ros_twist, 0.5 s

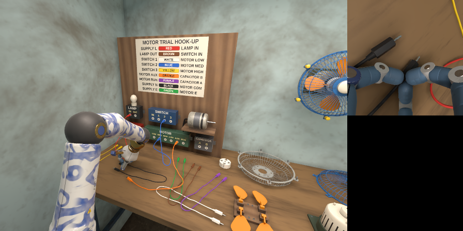R 495 206 14, 5 57 -82, 89 34 29, 5, tips 0 -11 131, 9 5 131, -9 6 131. Base. Camera -66 -306 547, 88 35 -33, 37 -93 2

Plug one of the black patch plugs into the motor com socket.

twist: {linear: {x: -0.002, y: 0.000, z: 0.054}, angular: {x: 0.00, y: 0.00, z: 0.00}}
gripper: {position: 0.002}
thumb: {thumb_x: 0.000, thumb_y: 0.000, thumb_z: 0.000}
index: {index_x: -0.003, index_y: -0.003, index_z: -0.001}
middle: {middle_x: -0.002, middle_y: -0.001, middle_z: 0.001}
cmd_vel: {linear: {x: 0.000, y: 0.000}, angular: {z: 0.000}}
